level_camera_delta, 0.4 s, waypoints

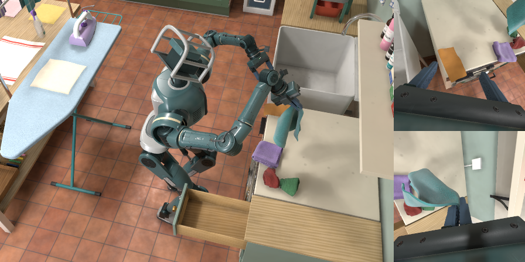R 428 1198 1063, 69 72 -9, 71 -70 -7, 4. L 373 1409 1457, 54 67 -51, -69 0 -72, 90. Base. Camera 2458, 0 79 61, 100 0 0

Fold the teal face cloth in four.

R500500500500500500503 L500500500 B501501508
